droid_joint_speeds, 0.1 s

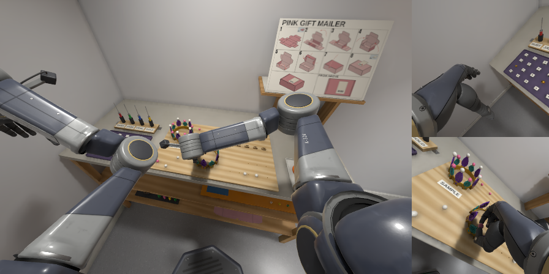R joints 19 93 -106 101 53 -85 111, 494 -68 75, 0 0 -100, 93 -38 0, 3, tips 17 32 107, 18 58 108, 6 43 69, -10 41 61, -21 40 55. L joints -17 83 50 86 -70 -92 -10, 535 404 279, 0 0 -100, -64 -77 0, 96, tips 15 12 123, 21 -106 124, 4 -106 125, -13 -107 122, -28 -104 102. Torso joints 577. Base. Camera 114 -19 590, 68 -16 -71, -23 -97 0

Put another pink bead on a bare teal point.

[-0.01, -0.05, -0.04, -0.02, -0.06, 0.02, 0.02, 0.99, 0.000, 0.000, 0.000, 0.000, 0.000, 0.000, 0.000, 0.000, 0.000, 0.000, 0.000, 0.000, 0.000, 0.000, 0.000, 0.00, 0.00, 0.00, 0.00, 0.00, 0.00, 0.00, 0.00, 0.000, 0.000, 0.000, 0.000, 0.000, 0.000, 0.000, 0.000, 0.000, 0.000, 0.000, 0.000, 0.000, 0.000, 0.000, 0.000, 0.000, 0.000, 0.00]
